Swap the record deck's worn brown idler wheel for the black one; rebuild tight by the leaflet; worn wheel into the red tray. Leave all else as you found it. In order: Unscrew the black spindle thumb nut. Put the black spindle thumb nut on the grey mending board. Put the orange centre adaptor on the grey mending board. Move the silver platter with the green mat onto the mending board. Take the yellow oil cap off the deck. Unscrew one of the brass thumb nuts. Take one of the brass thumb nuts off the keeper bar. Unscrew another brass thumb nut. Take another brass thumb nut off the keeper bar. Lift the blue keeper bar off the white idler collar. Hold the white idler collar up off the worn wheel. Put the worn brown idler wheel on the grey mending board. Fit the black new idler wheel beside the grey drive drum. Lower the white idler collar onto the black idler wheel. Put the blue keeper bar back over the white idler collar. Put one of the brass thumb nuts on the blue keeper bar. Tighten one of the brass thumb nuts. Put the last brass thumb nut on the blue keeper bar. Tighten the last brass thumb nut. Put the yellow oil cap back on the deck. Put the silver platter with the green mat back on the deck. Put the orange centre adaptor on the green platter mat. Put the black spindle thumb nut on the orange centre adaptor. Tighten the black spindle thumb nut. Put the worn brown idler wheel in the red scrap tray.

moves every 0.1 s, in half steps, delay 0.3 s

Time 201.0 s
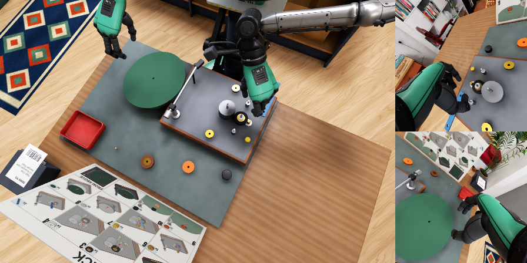C572 R441635360500600500452500412049t515515625i524579626m507579625r490540566l479539559e410607453 L529653321501600500465500594039t518486620i517415623m505451600r490460566l479461559e603586338

Lt498505499m502484500
hold
hold
L514500512500488500500t500496501i500504501m500504500
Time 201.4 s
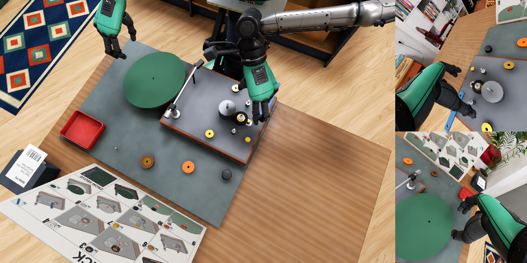C572 R441635360500600500452500412049t515515625i524579626m507579625r490540566l479539559e410607453 L529653321501600500465500594096t516510624i523395624m505397626r490460566l479461559e603586338

L529500523500476500500t500490502i500510501m500509500
L539498529500468500500t500485501i500512501m500511500
L541500531500466500500i500511500m500511500
L541500531500466500500i500510500m500511500e506486508
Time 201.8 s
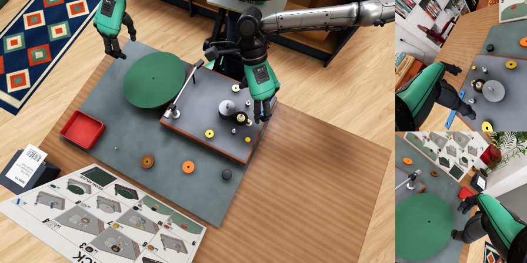C572 R441635360500600500452500412049t515515625i524579626m507579625r490540566l479539559e410607453 L531653323500600500457500590094t515508624i524400626m506399626r490460566l479461559e604586338

L539500531502466500500i500510500m500512500e504474512
L539498531502466500500t499498498i500510500m500512500e502472514
L539500531502464500500t499493500i500511500m500512500e506474514
L541502531500464500500t500489500i500511500m500512500e510482512
